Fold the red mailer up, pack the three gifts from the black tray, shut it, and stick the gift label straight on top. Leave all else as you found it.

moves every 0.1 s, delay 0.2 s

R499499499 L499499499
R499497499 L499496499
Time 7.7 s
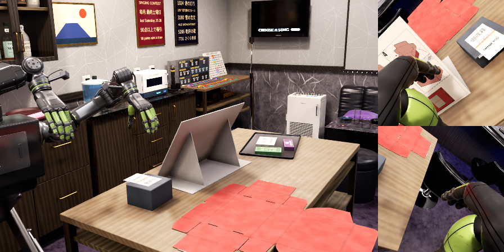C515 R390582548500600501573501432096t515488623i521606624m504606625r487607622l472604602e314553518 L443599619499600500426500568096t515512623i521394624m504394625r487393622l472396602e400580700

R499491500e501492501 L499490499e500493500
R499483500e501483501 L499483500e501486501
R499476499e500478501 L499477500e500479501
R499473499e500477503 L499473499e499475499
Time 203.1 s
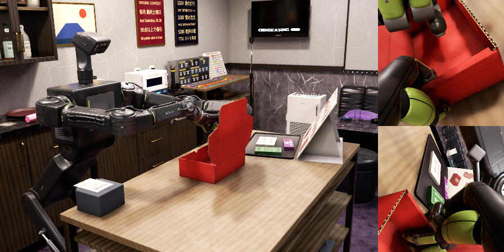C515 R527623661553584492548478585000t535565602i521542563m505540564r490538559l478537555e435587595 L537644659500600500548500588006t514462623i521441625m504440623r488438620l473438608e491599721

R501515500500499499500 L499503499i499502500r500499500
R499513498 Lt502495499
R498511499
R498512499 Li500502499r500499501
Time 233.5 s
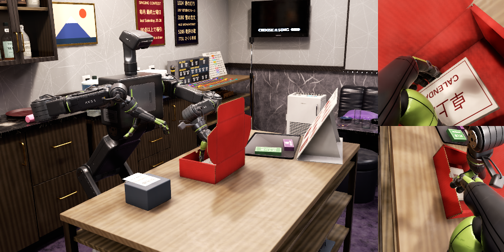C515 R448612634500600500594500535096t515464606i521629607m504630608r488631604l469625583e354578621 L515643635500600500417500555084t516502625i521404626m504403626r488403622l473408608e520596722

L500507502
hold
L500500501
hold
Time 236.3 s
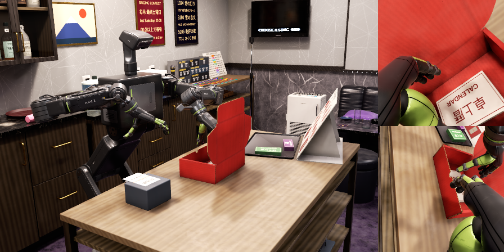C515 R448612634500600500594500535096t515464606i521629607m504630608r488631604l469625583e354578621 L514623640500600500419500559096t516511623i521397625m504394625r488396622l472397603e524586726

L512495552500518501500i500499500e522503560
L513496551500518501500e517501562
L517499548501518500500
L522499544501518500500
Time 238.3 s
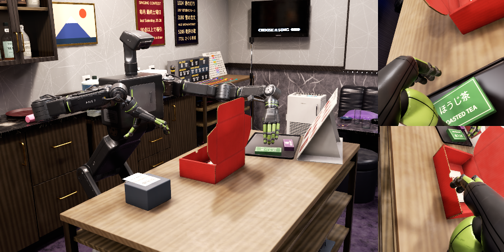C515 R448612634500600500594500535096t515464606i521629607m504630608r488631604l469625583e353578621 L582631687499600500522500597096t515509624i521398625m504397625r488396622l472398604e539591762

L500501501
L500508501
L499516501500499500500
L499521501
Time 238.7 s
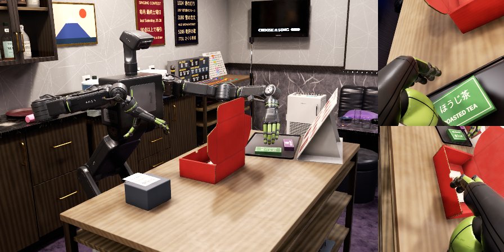C515 R448612634500600500594500535096t515464606i521629607m504630608r488631604l469625583e353578621 L582632687500600500523500597096t515509624i521398625m504397625r488396622l472398604e539591763

L500521502500499500500e498507501
L499517502500499500500
L499512501
L499510500
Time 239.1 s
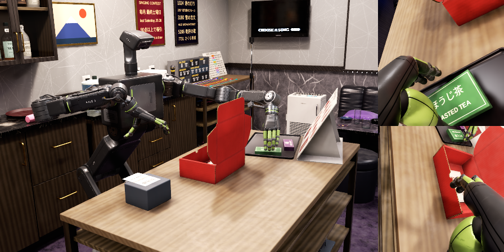C515 R448612634500600500594500535096t515464606i521629607m504630608r488631604l469625583e353578621 L582640687500600500522500598096t515509624i521398625m504397625r488396622l472398604e539594763

L499509501
L499507502
hold
Lt500488500i500510500m500513501r500511500l500506503
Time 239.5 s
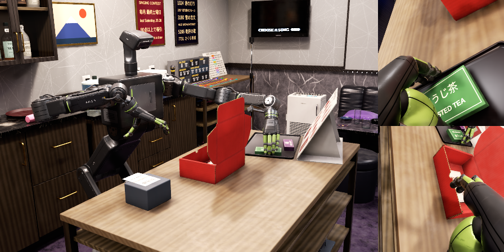C515 R448612634500600500594500535096t515464606i521629607m504630608r488631604l469625583e353578621 L582644687500600499521501598096t515509624i521398625m504398625r488396622l472398604e538596763

Lt500487500
Li500510500m500514501r500510499l500506503
Lt499490500i500510500m500513501r500510499l501507503
Li500513500m500510500r500510500l501508503
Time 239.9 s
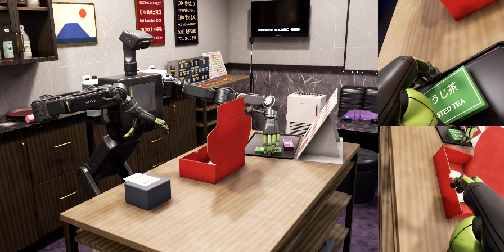C515 R448612634500600500594500535096t515464606i521629607m504630608r488631604l469625583e354578621 L582644686500600498521502598082t516500625i521405626m504400625r488405622l472402606e538597763

Lt500493500m500505500r500505500l500510502
Lt500493500i500502501m500501500r500501500l500504501
L500501502t501484499i500499501m500501499r500501500
Lt501476498i500504501m500504499r500502500
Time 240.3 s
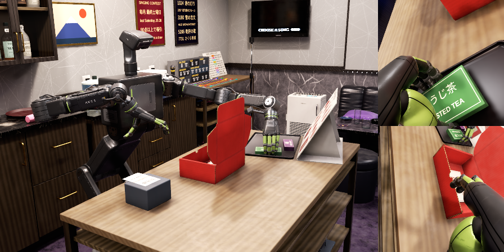C515 R448612634500600500594500535096t515464606i521629607m504630608r488631604l469625583e354578620 L582646687500600499521501598066t515495624i521413625m504413626r488414622l473412609e538597763

Lt501476497i500508500m501506499
Li500510500m501509500l500501500
Lt500479498
Li500510500m500510499r500504500l500501500
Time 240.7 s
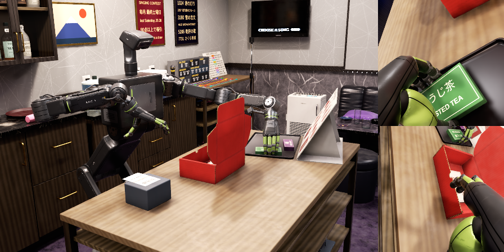C515 R448612634500600500594500535096t515464606i521629607m504630608r488631604l469625583e354578621 L582646687500600500521500598064t516490624i521411626m504411625r487412621l473412609e538597763

Lt499479497m500509499
hold
L499496501
L500489501
L500481501
L499477501
L499472500
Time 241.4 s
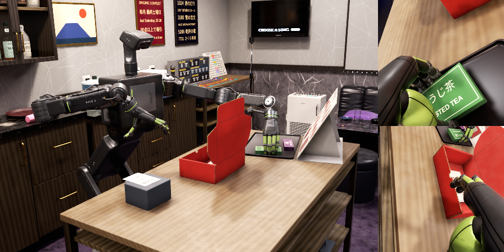C515 R448612634500600500594500535096t515464606i521629607m504630608r488631604l469625583e353578621 L582644687500600500521500598064t516491624i521411626m504412625r487412621l473413609e538596763

L499464500
L493460499500497500500
L482459498500494500500e503484518
L470465496500490500500t498478497r501504500
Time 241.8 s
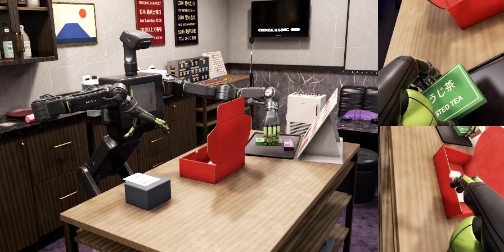C515 R448612634500600500594500535096t515464606i521629607m504630608r488631604l469625583e353578621 L582632687500600500521500598064t516491624i521411626m504412625r487412621l473413609e539591763

L459475493500486500500
L453482491500484500500
L451484491500483500500
L451484489499483500500
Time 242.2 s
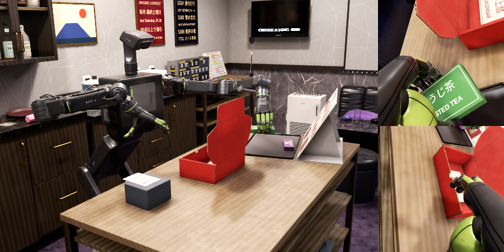C515 R448612634500600500594500535096t515464606i521629607m504630608r488631604l469625583e353578621 L570618686500600500506500600064t515490624i521411626m504412625r488412621l473413609e541586774

L451485487499483500500
L453489485500482501500
L454492482500482501500
L456495478500482501500e501490470
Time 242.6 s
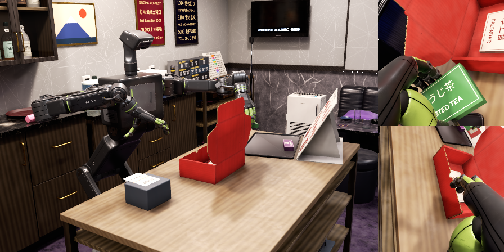C515 R448612634500600500594500535096t515464606i521629607m504630608r488631604l469625583e354578621 L549612682501600500481500598064t515490624i521411626m504412625r488412621l473413609e541584778

L458499475500482501500e498491462
L461503472500482500500e497494456
L464506469500482500500
L467508467499482500500
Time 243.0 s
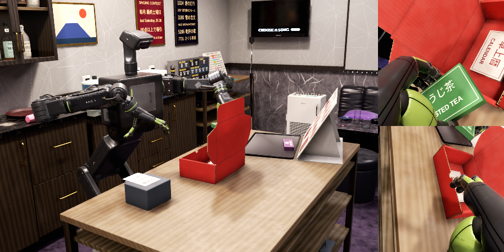C515 R448612634500600500594500535096t515464606i521629607m504630608r488631604l469625583e354578621 L529611673500600500455500589064t515490624i521411626m504412625r488412621l473413609e540580766

L468511465499482500500
L469513465500483500500
L471513465500483500500
L476511471500485500500e475500456
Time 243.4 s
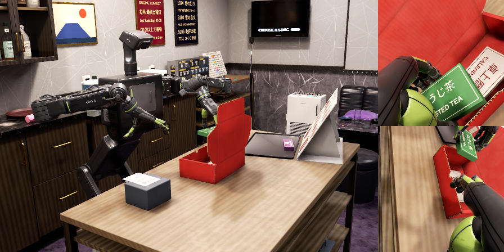C515 R448612634500600500594500535096t515464606i521629607m504630608r488631604l469625583e354578620 L514615659500600500433500574064t515490624i521411626m504412625r488412621l473413609e535580743

L481508478499489500500
L488504487499493500500
L495501496
hold
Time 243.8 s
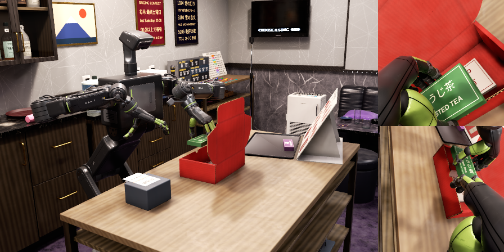C515 R448612634500600500594500535096t515464606i521629607m504630608r488631604l469625583e354578620 L502620644500600500418500557064t515490624i521411626m504412625r488412621l473413609e522581723

hold
hold
hold
L509500496
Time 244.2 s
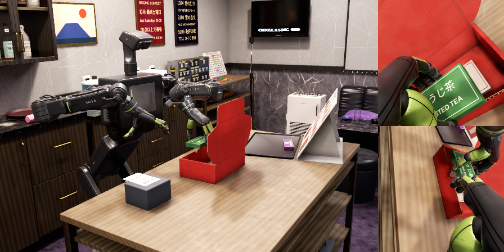C515 R448612634500600500594500535096t515464606i521629607m504630608r488631604l469625583e354578620 L502621644499600500417500555064t515490624i521411626m504412625r488412621l473413609e522581723

L519502490
L527506485
L529512484
L521523489
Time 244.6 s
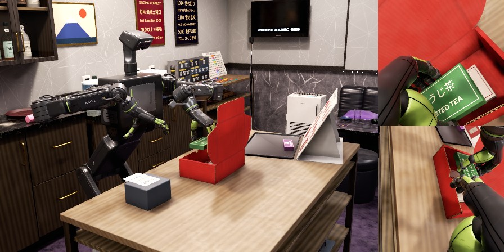C515 R448612634500600500594500535096t515464606i521629607m504630608r488631604l469625583e354578620 L507622640499600500417500556064t515490624i521411626m504412625r488412621l473413609e522581722

L510531496e498514498
L502532500500500499500e498515500
L500527501e498513500
L499520501
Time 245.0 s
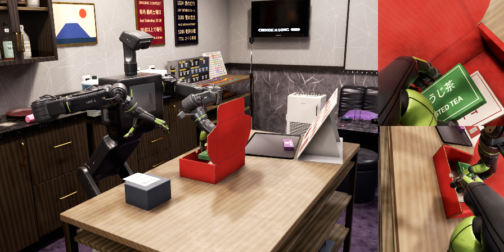C515 R448612634500600500594500535096t515464606i521629607m504630608r488631604l469625583e354578620 L515634636500600501417499556064t515490624i521411626m504412625r488412621l473413609e521587722

L500513501
L500509501
L500508502
L500504502
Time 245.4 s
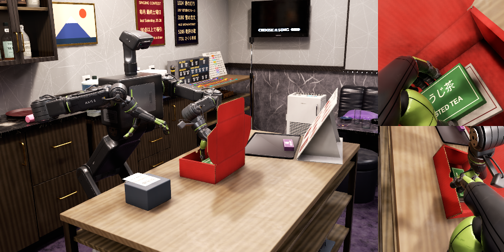C515 R448612634500600500594500535096t515464606i521629607m504630608r488631604l469625583e354578620 L514641635500600501417500555064t515490624i521411626m504412625r488412621l473413609e521590722

hold
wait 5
Lt500489499i500505500m501504500r500502500
Lt501500500i500501500m500501500r500501500
Lt500502500i500498500m500498500r500498500l500499500
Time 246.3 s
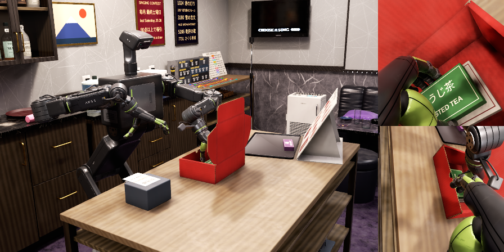C515 R448612634500600500594500535096t515464606i521629607m504630608r488631604l469625583e354578620 L514643636500600500417500556064t515491624i521411626m504412625r488412621l473413609e520592722

Lt500503500i500495500m500496500r500495500l500497500
Lt499512500i500489500m500490500r500491500l500492498
Li500490500m500491500l500493497
Lt500508500i500497500m500496500l500493497
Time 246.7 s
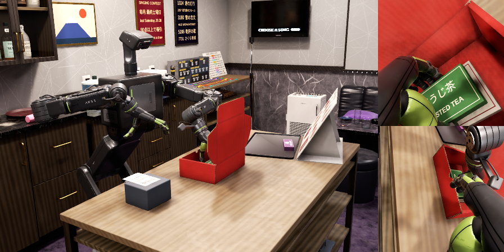C515 R448612634500600500594500535096t515464606i521629607m504630608r488631604l469625583e354578620 L514643636500600500417500555071t516494624i521408626m504409625r488409622l473411609e520592722

Lt500501500i500504500
L500494501i500503500m500502500
L500485501i500501499l499497499
L499476502t500499500
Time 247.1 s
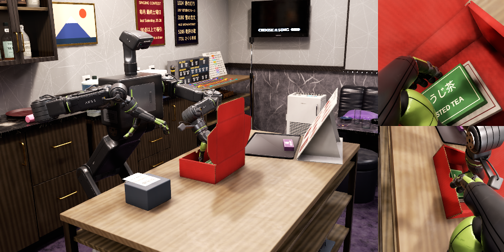C515 R448612634500600500594500535096t515464606i521629607m504630608r488631604l469625583e354578620 L514643636500600500417500555086t515504624i521404626m504403625r488403621l473405607e520592722

L498469503
L499464506t500495500i500505500m500505500r500505500l500504502
L500460512500499500500t500495500i500506500l500504502e506479506
L505466524500497500500t500495500i500506500m500505500r500505500e512480514
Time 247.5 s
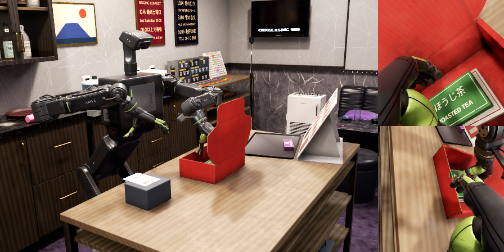C515 R448612634500600500594500535096t515464606i521629607m504630608r488631604l469625583e354578620 L514632636500600500417500556084t515503624i521404625m504404625r488403621l472403606e521588722

L512478538500496500500t500495500i500505500m500505500r500505500l500504501
L517491548500495501500t500497500i500502500m500501500
L519493551500495501500t500490500i500505500m500503499r500503500
L519496551500495500500t500496500i500503500m500501500
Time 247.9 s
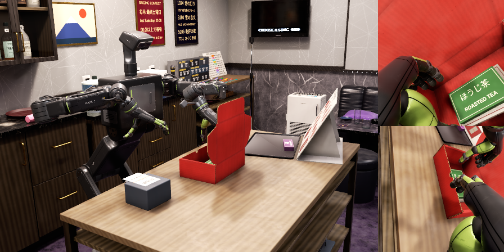C515 R448612634500600500594500535096t515464606i521629607m504630608r488631604l469625583e354578620 L518620648500600500414500552070t515496624i521411625m504410625r488410621l473410609e527581729

L519496550500495500500t500489500i500507500m500504500e516499543
L521497548501494500500t500503500i500499500m500501500e513496542
L524497547501494500500
L528499545501495501500i500496500m500499500
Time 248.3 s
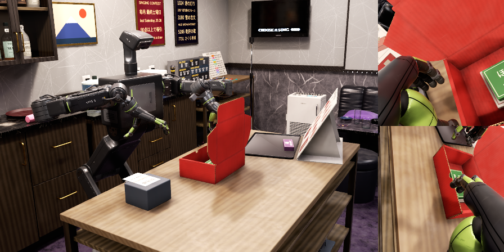C515 R448612634500600500594500535096t515464606i521629607m504630608r488631604l469625583e354578621 L527618669500600499411501545058t515488624i521417625m504413625r488412621l474413610e536581747

L532500542500495501500
L537503538500494500500
L540503534501494500500e500499537
L543504529501495500500
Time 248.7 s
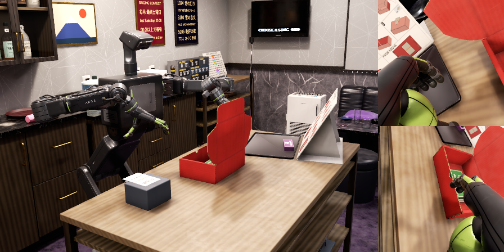C515 R448612634500600500594500535096t515464606i521629607m504630608r488631604l469625583e354578621 L541619687500600500407500537065t515493624i521413625m504412625r488412621l474413610e541582767

L546506525500495500500
L548507521500495500500
L548508517500495499500
L549509513500495499500
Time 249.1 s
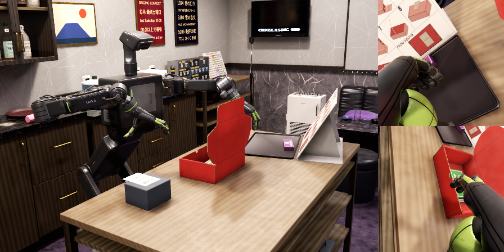C515 R448612634500600500594500535096t515464606i521629607m504630608r488631604l469625583e354578620 L561621698499600500404499529066t515493624i521413625m504412625r488412621l474413610e541582781

L549509511500495499500e500500499
L549509510500495500500
L549509510499495499500
L548510509499496499500
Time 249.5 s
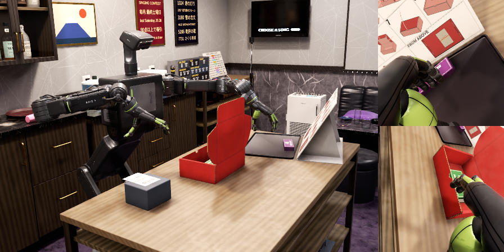C515 R448612634500600500594500535096t515464606i521629607m504630608r488631604l469625583e354578620 L583625703499600501403499522066t515493624i521413625m504412625r488412621l474413610e540584783

L546509508500496499500
L539507507500496499500
L530505506500497499500
L519502504
